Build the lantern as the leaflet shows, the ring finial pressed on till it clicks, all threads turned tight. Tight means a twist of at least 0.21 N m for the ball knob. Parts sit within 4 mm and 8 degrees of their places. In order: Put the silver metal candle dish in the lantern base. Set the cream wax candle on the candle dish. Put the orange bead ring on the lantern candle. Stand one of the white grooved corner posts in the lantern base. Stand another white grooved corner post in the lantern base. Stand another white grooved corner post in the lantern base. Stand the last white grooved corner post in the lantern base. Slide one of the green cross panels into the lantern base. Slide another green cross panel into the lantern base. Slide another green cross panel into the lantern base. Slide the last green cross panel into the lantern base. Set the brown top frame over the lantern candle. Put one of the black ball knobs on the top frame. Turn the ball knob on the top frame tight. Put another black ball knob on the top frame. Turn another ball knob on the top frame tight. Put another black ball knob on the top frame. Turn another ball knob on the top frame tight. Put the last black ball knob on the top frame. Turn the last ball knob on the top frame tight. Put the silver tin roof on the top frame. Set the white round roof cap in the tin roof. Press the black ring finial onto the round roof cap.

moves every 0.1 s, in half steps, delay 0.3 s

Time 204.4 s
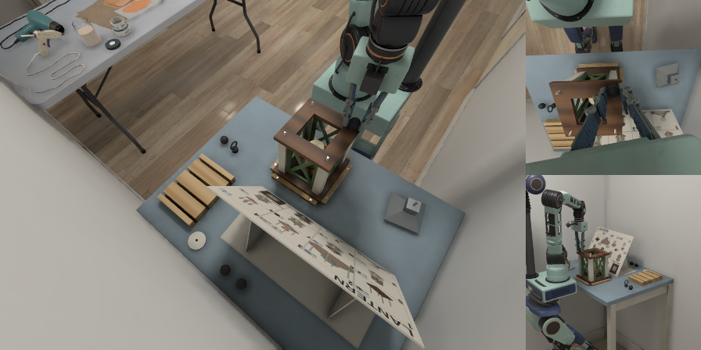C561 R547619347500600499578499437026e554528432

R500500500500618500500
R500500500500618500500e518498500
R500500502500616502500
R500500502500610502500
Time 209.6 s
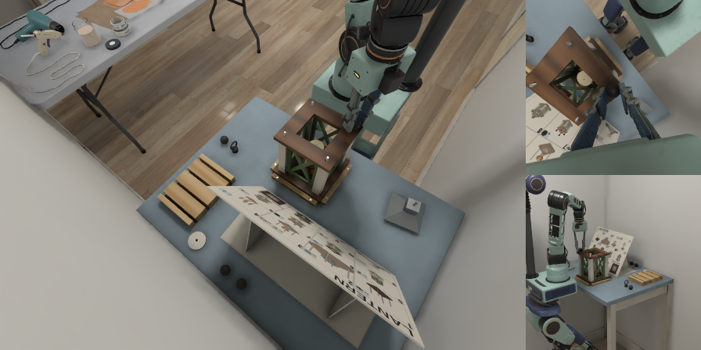C561 R547620347500600499597500522026e548529433

R500500500500620500500
R500500500498620500500
R500500500500620500500e523498499
R500500502500620500500
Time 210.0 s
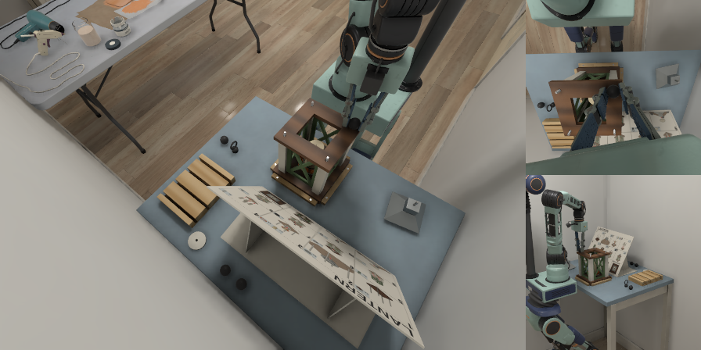C561 R547620347500600499579499438027e555528432

R500500500500620500500
R500500502500620500500
R500500500500618500500e519496496
R500500502500614500500
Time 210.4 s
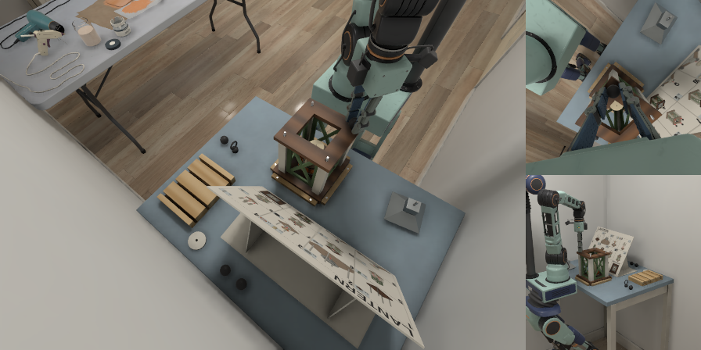C561 R547620347500600499501499400027e561527432

R500500502500572500500
hold
hold
R500500500500502500500
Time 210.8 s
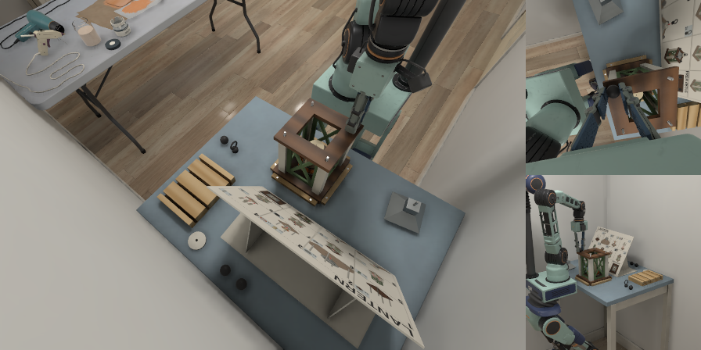C561 R547620347500600499433499425027e565527431

hold
hold
R500500500500500500512
hold
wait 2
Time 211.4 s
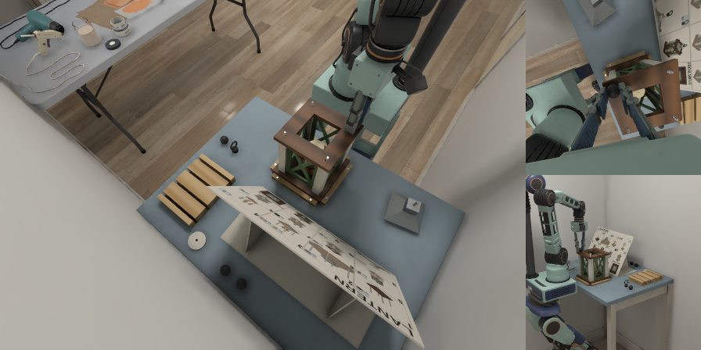C561 R547620347500600499432499427026e565527431

hold
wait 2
Re483502504
Re474502506
Re474502506
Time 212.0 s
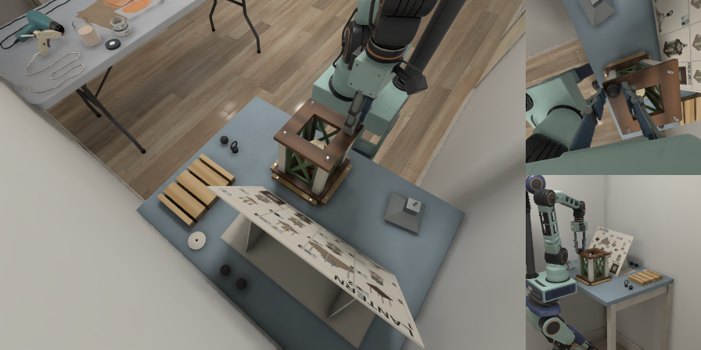C561 R547620347500600499432499427038e565527431

Re474502504
R500498500e474502504
R500488500e482502506
R498476500
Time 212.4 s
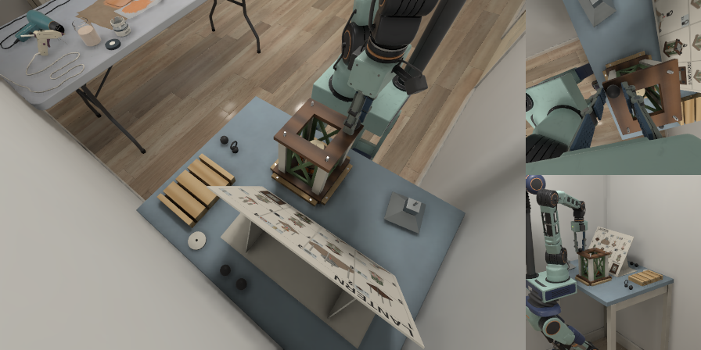C561 R547620347500600499432499426038e559527432

R492460492500490500500
R480444481500478500500
R462442462502456500500
R443450446504434499500
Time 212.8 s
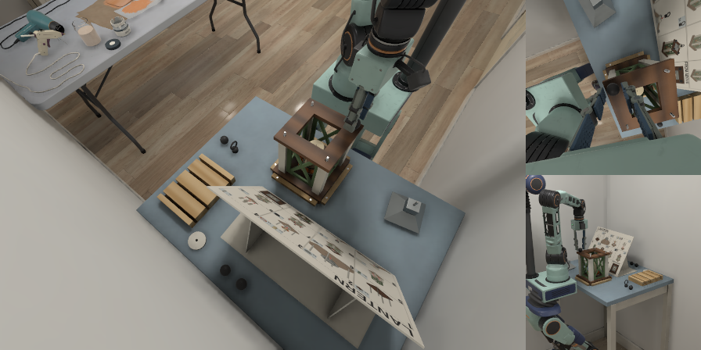C561 R547616346500600499433499426038e557528433

R428464432504418499500
R421476426502408500500
R416480421502404500500
R416482421502404500500
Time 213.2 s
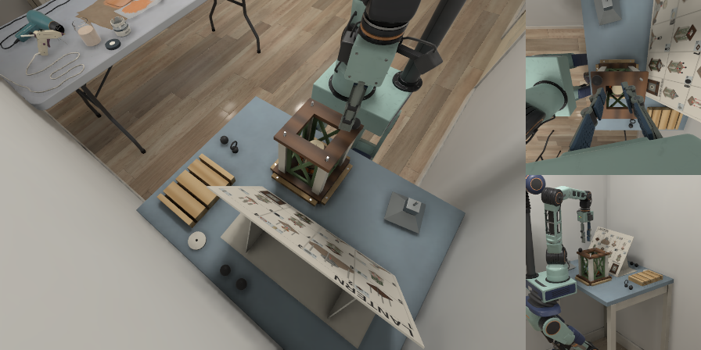C561 R535604335501600501474501403038e557525420

R416482421501404502500
R412480420501402504500
R410482418501400504500
R410482418500400502500
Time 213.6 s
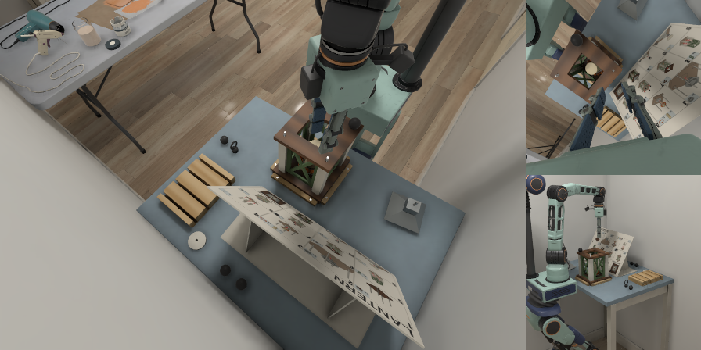C561 R516599318499600503545503411038e560526393

R410484418500400502500
R410486418499400504500
R414490420497404505500
R419494426497410503500
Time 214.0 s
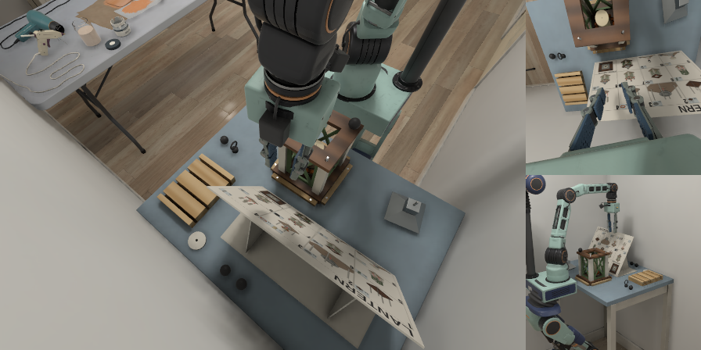C561 R497594301495600502594505466038e553534369

R429498436497422503500
R444508450497440503500
R463514465497458503500
R470512470498466501500
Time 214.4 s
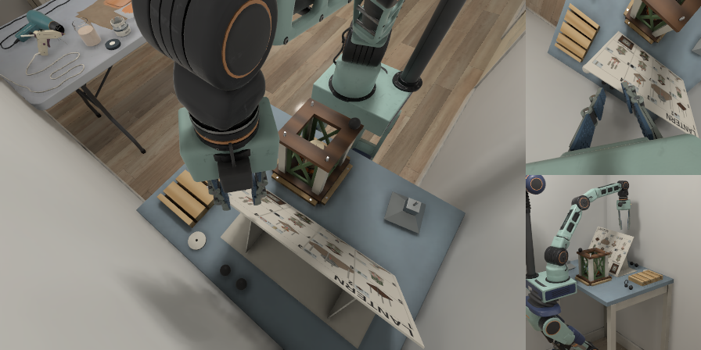C561 R480593285493600498594508532038e536549353

R469512472498468501500
R468528472498468501500
R468556470498464501500
R468586468498464500500
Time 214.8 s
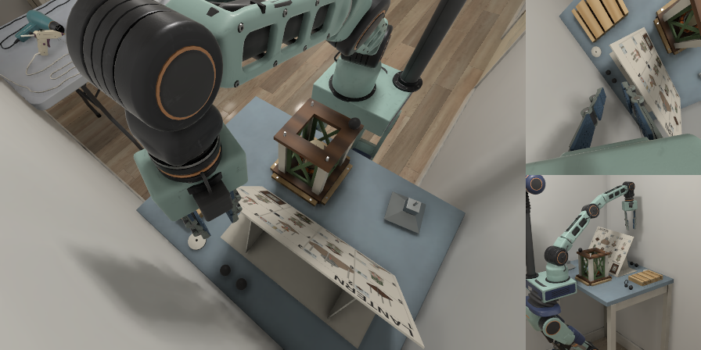C561 R472596278492600495581509558038e525562347

R475602476498474500500
R483608484500482502500e529478499
R490608489500488502500
R492612492498492501500
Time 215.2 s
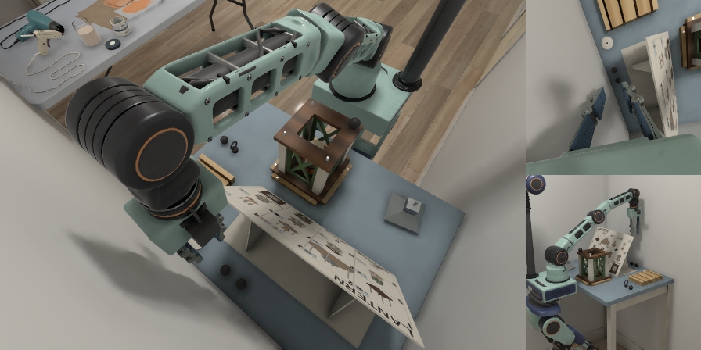C561 R466613272494600492564510576038e521567345

R493610496498494501500
R499604498
R500594498500498502500
R500580500
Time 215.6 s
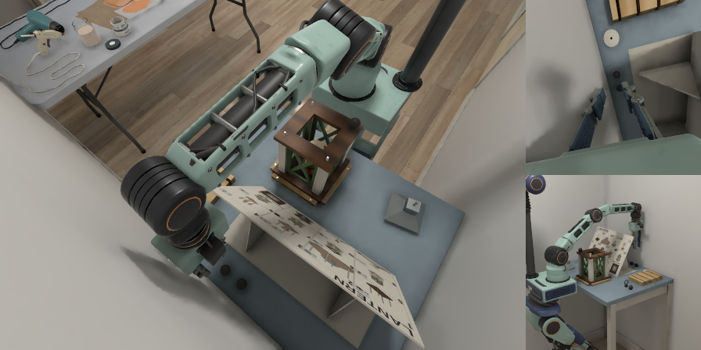C561 R464637270494599491558510581038e525566343

R500556502
R500532500
R500512500
hold
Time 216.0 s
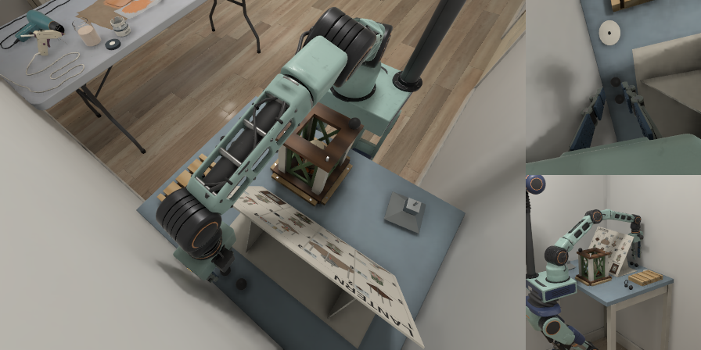C561 R464654270494599492557511581038e525569342

hold
R500500500
hold
hold
R500514500
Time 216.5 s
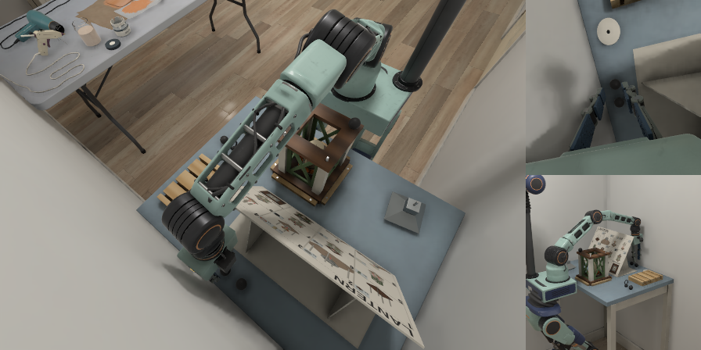C561 R464656270493599491557511581038e525569341

R500528500
R500544500
R500548500
R500538502e504512491
R500520502
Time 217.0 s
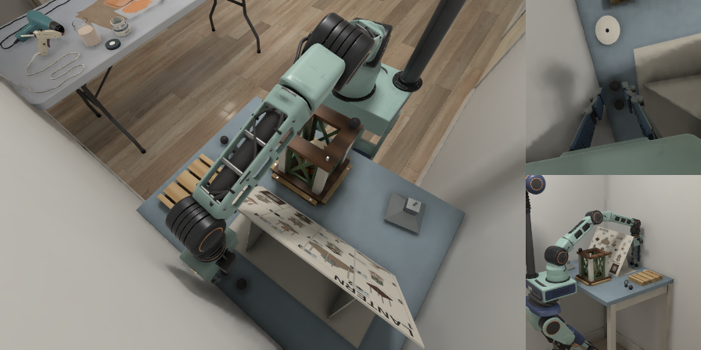C561 R464662270493599491557511581038e524571341

R502508500
hold
hold
R500498498500500500478
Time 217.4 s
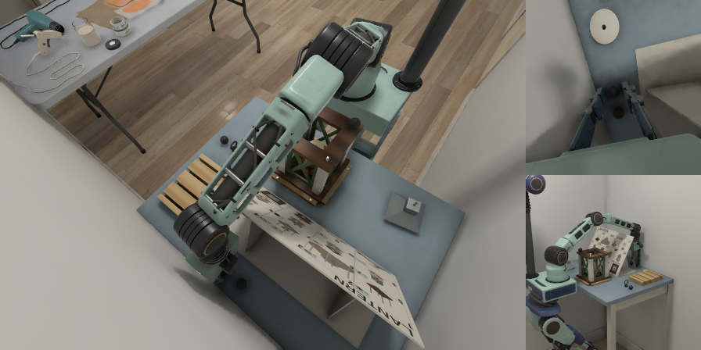C561 R464667271493599491557511581038e525572339

hold
R500500500
hold
hold
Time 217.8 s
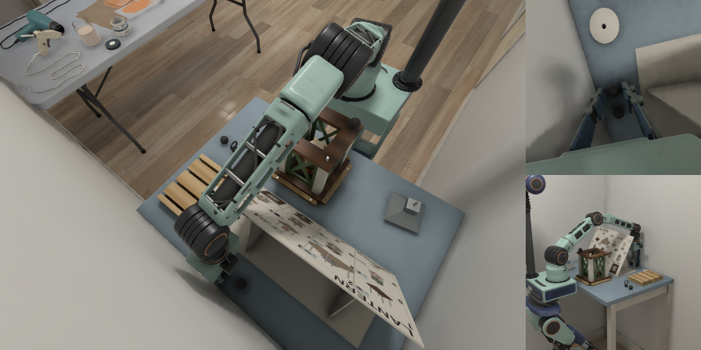C561 R464667270493599491557511581028e525573339

hold
hold
hold
hold
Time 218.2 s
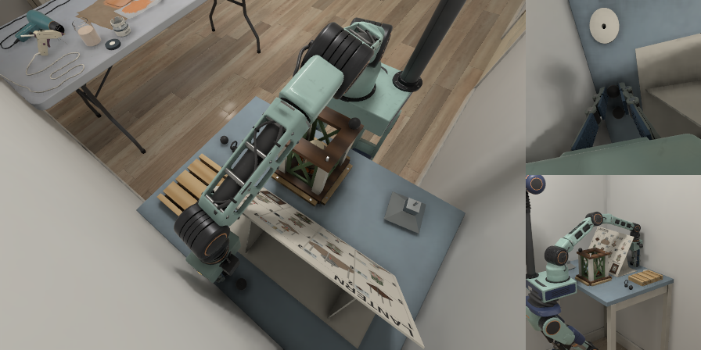C561 R464667270493599491557511581027e525572339

Re512506491
R500502500e522510485
R500502500500502500500e523510483
R500500500e520510484
R500492500e514506491
R500478500
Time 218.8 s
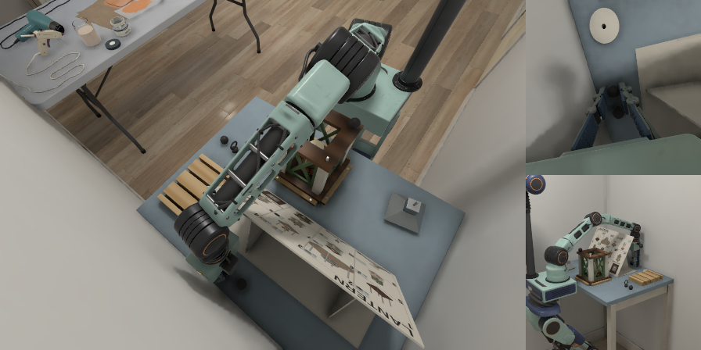C561 R464667270493599491558511581027e528574337

R500448500
R500422500
R500404502
R499390504
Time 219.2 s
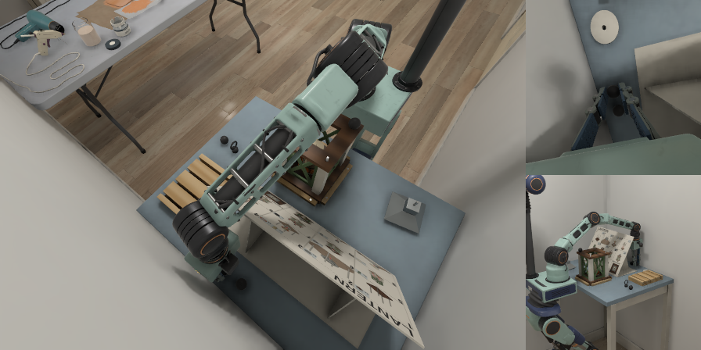C561 R464662270493599491558511581027e530573336

R503384507500498500500
R506386510500496498500
R507386514500496498500e494482515
R507386516500494500500
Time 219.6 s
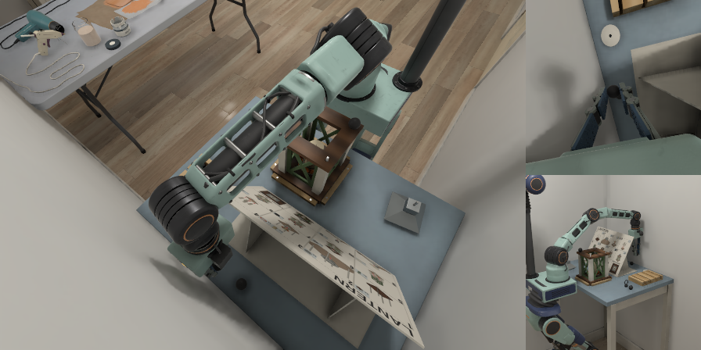C561 R464638271493599491557512581027e530566341

R512386519502494500500
R513388524502494500500
R520406536500488498500
R529422552500484498500
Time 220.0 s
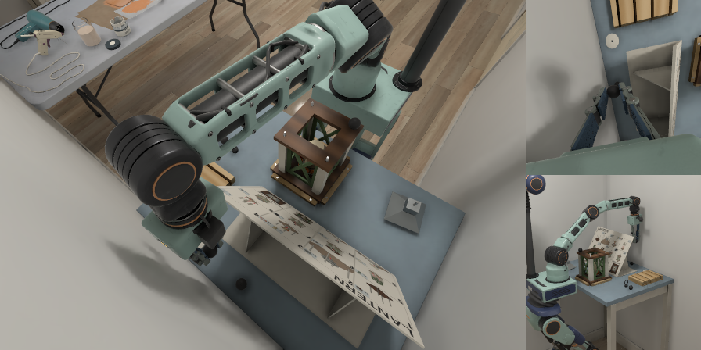C561 R466613275493599491554511584027e529562345

R538444568500480500500
R547466581500474500500
R553490590502472499500e576418579
R554506595502470500500e568430586
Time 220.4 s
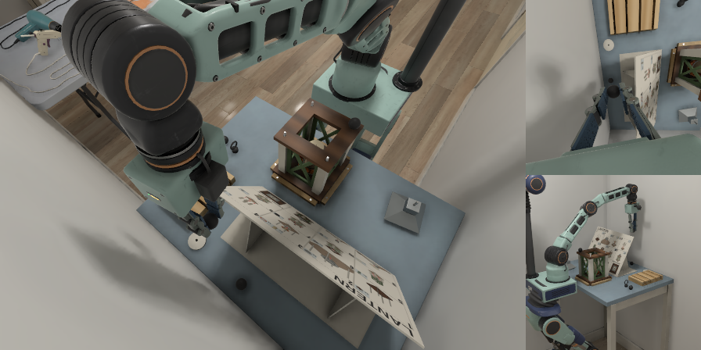C561 R472595285495599490544512589027e535550354

R555518597502470500500
R557526599502470499500
R555532599502470499500
R555536599504470499500
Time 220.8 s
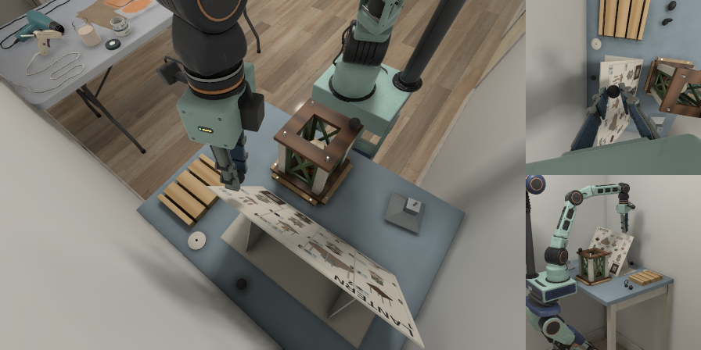C561 R484596306496599488523512597027e550532374

R554538595502470499500
R552540594502470499500
R545540582502474499500
R536540564502480500500
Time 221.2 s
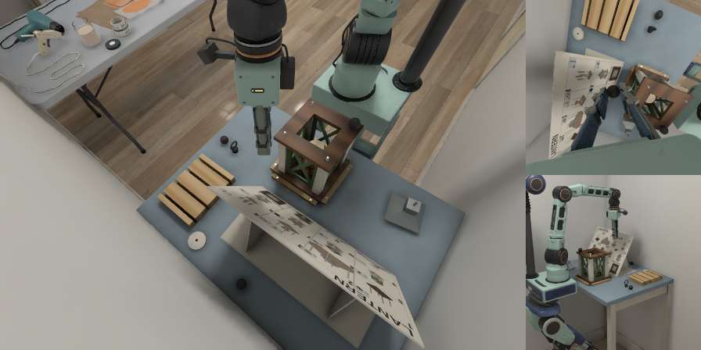C561 R496603327499599489500511599027e557525399

R523534542502488500500
R513526524502494499500
R506516508
hold
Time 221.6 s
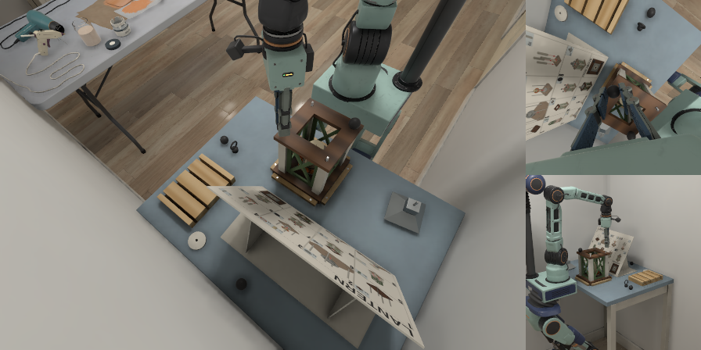C561 R504612342500599489485511598027e560525415

R500500500500500500500
hold
hold
hold
hold
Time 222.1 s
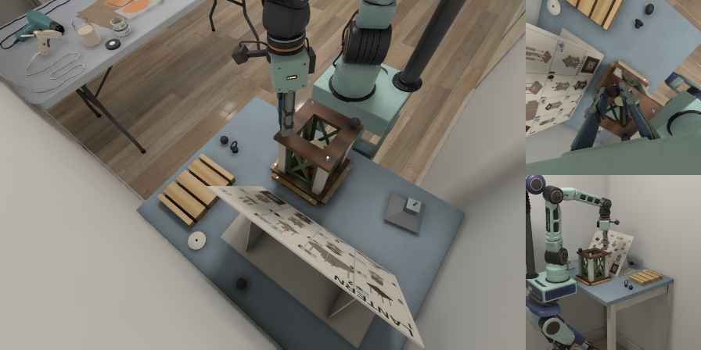C561 R504614343501599490484510598027e560525415

R500504500
R500508500
R498508500
R498506500
R500506500
R500508500
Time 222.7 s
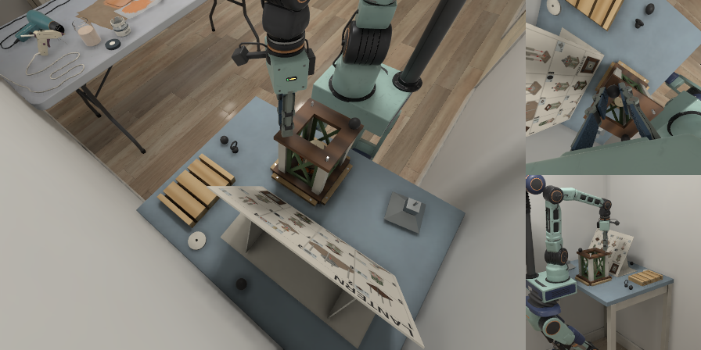C561 R504615343501599490484510598027e559525415

R500506500
R500504502
R500502502
hold
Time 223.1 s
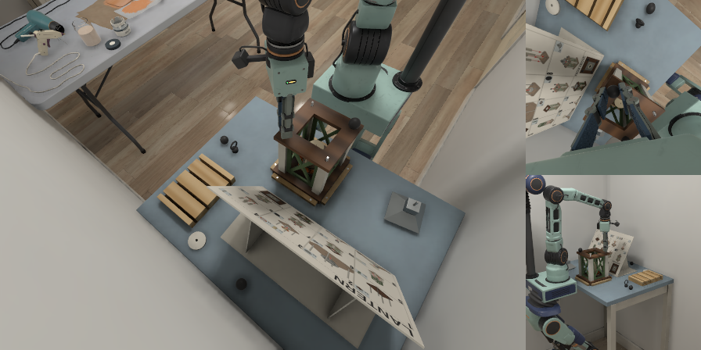C561 R504617343501599490484510598027e559525414

hold
R500506500
R500510500
hold
R500502500500500500513
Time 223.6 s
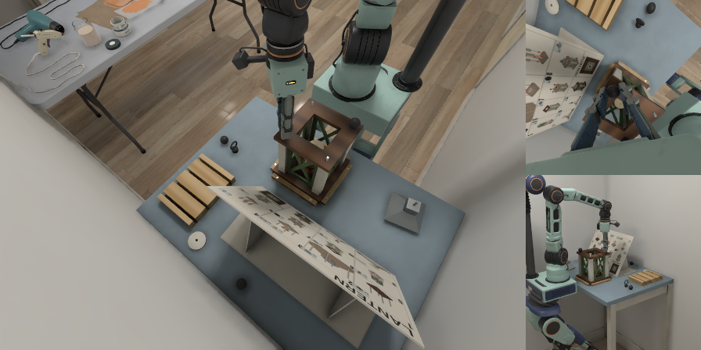C561 R504617343501599490484510598027e559525414

R502500500
hold
hold
hold
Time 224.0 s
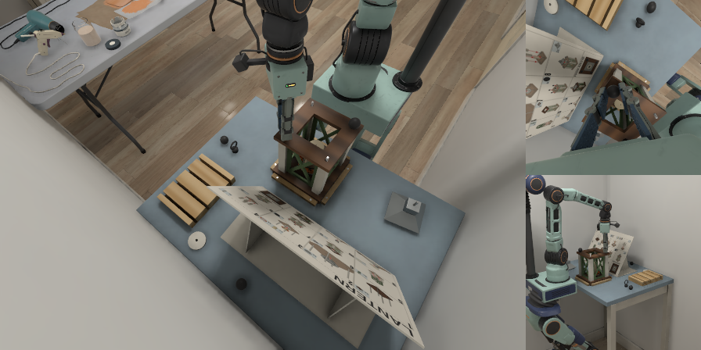C561 R504618343501599490484510598035e559525414

hold
R498500500503478503500
R498500500509454506500
R500502498513448505500
R500502498514450503460
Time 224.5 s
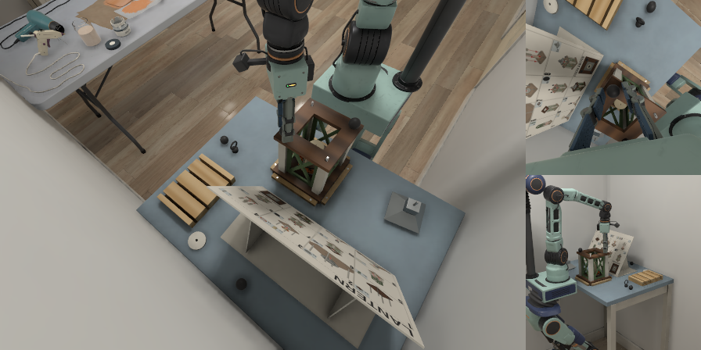C561 R504618343501600491477509597040e559525413

R500502498508470502500
hold
hold
hold
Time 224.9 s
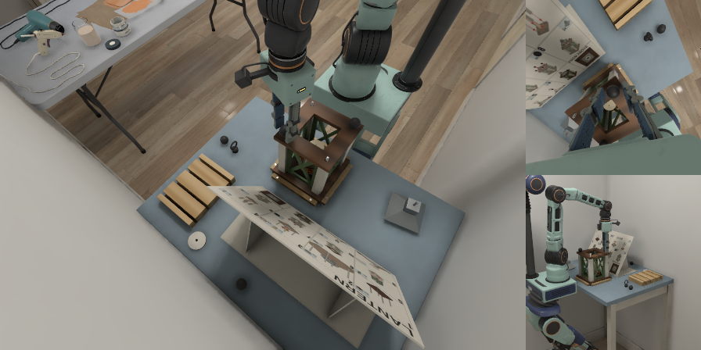C561 R504619342499600499447500585031e559525408

hold
R500498500500508500500
R500498500500548500500
R500500500500592500500
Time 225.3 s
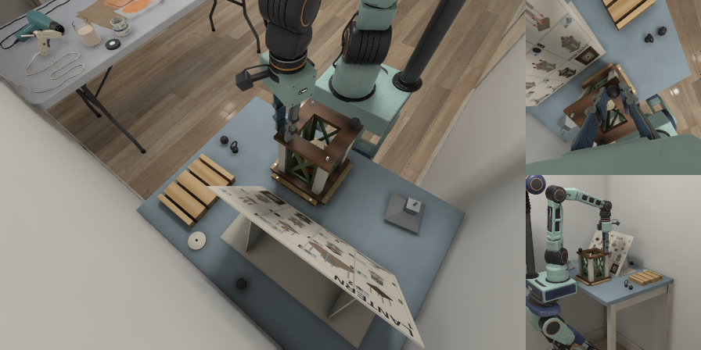C561 R504619342499600499446500584026e559525408

R500498500500612500500
R500498500500616500500
R500498500498618500500
R500498500500616500500
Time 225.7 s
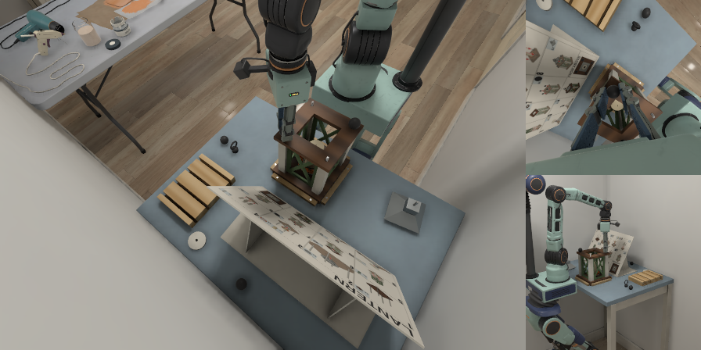C561 R504619342499600500501500600026e559525408

R500498500500616500500
R500500500500616500500
R500500500500616500500
R500500500500618500500
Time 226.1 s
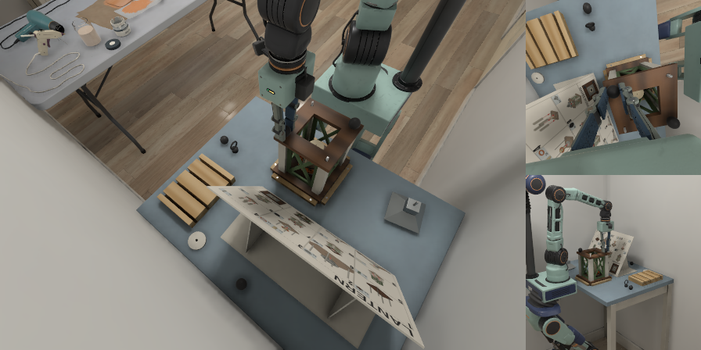C561 R504619342500600499571501571026e559525408

R500500500500618500500
R500500500500616500500
R500500500500616500500
R500500500500616500500e494500507
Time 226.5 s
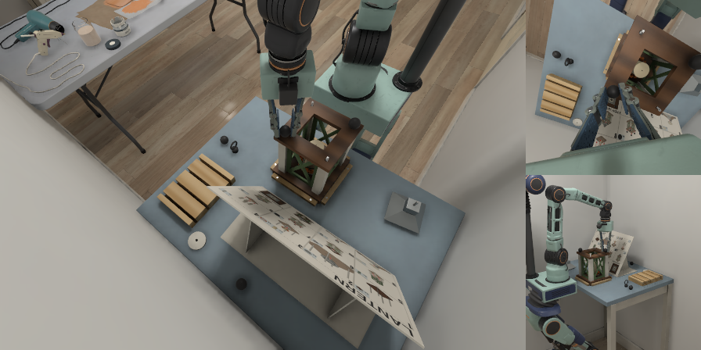C561 R504619342500600499600500490026e559524408

R500500500500616500500
R500500500500618500500
R500500500500618500500
R500500500500616500500
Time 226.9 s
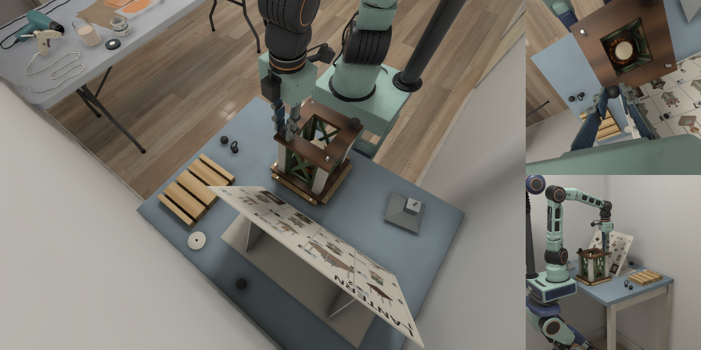C561 R505619342500600499547499412026e558524409

R500500500500618500500
R500500500500616500500
R500500500500616500500
R500500500500608500500
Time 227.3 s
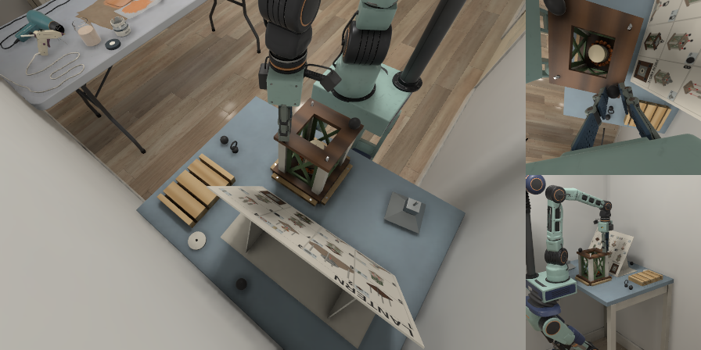C561 R505619342499600499461499408026e559524408

R500500500500566500500
R500500500500524500500
hold
hold
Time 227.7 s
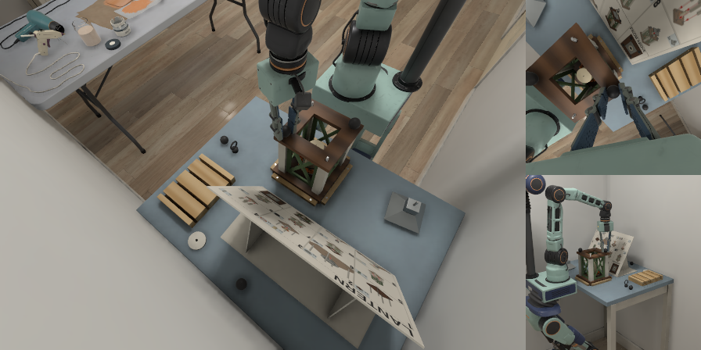C561 R505619342499600499410499457026e559524408

R500500500500450500510
R500500500500402500508
R500500500500384500500
R500500500500384500500
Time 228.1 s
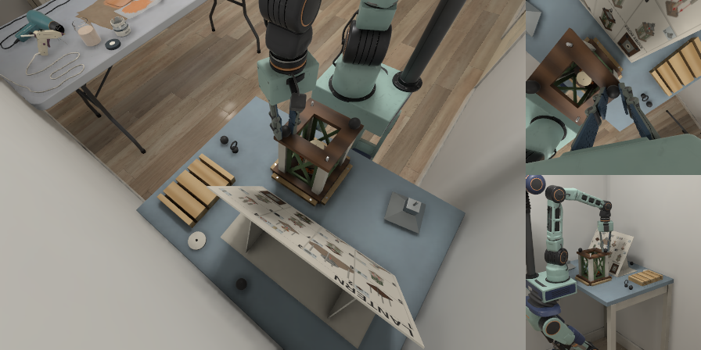C561 R505619342499600499416499446027e559524408

R500500500500384500500
R500500500500384500500e492500506
R500500500500384500500
R500500500500382500500
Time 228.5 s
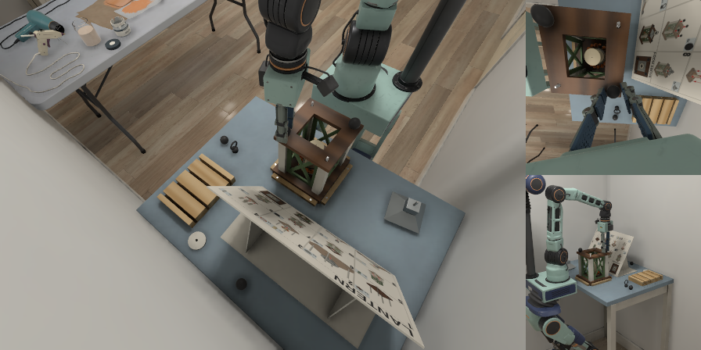C561 R504619342499600499488499401034e559524408

R500500502500384500500
R500500500500384500500
R500500500500384502500
R500500500500384502500
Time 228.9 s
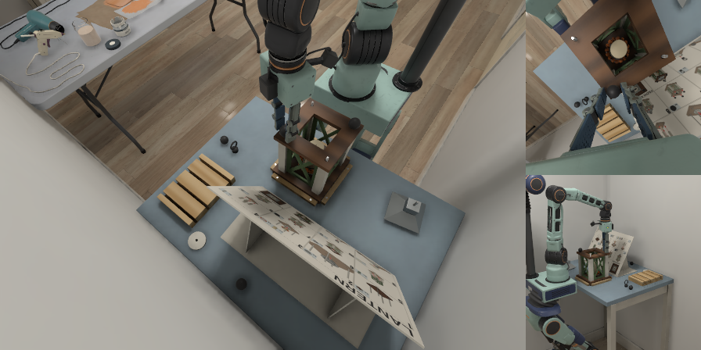C561 R505619342500600498569499428034e558525409

R500500500502384500500
R500500500502384500500
R500500500500384500500
R500498502500384500500
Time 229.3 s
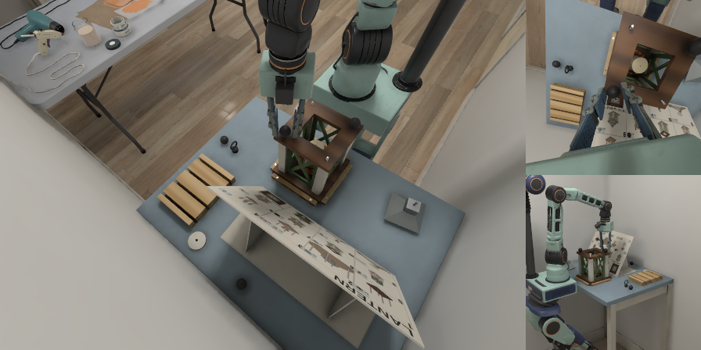C561 R505619342500600499600500508034e558525409

R500500500500384500500
R500500498500384500500
R500500500500384500500
R500500500500384502500
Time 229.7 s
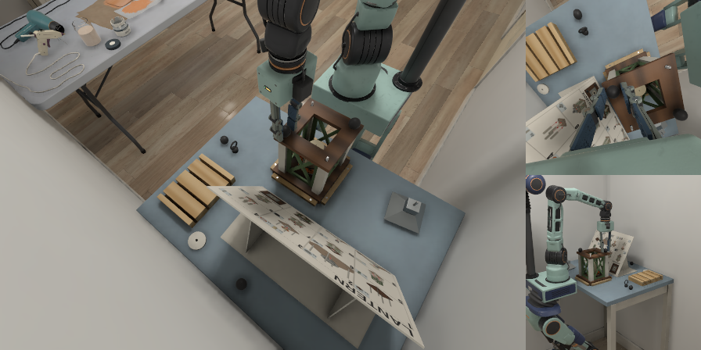C561 R505619342500600499558501581034e558525409

R500500500500382502500
R500500500500398500466
R500500500500482500500
R500500500500570500500
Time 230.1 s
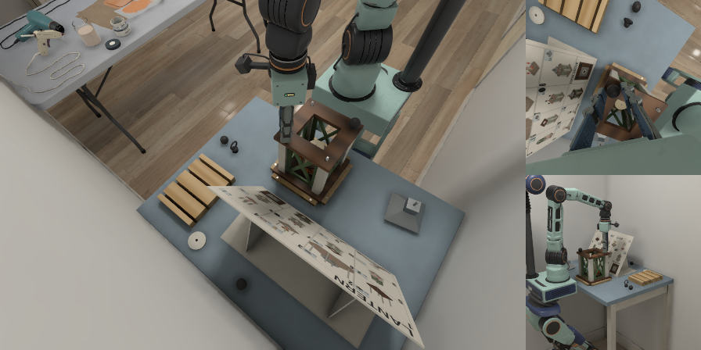C561 R505619342499600499473501596034e558525410

R500500500500610500500
R500500500500616500500
R500500500498618500500
R500500500500616500500
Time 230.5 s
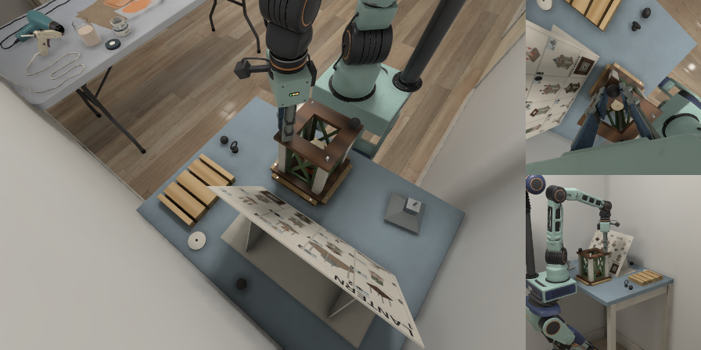C561 R505619342499600499501501600027e558525409

R500500500500616500500
R500500500500616500500
R500500500498616500500
R500500500498618500500
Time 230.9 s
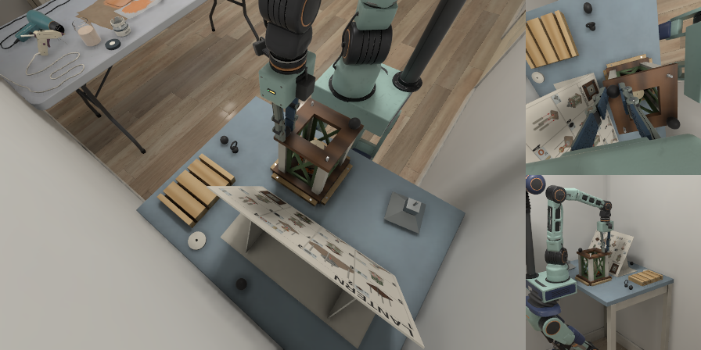C561 R505619342499600499571501571027e558524409

R500500500500618500500
R500500500500616500500
R500500500498616500500
R500500500500616500500
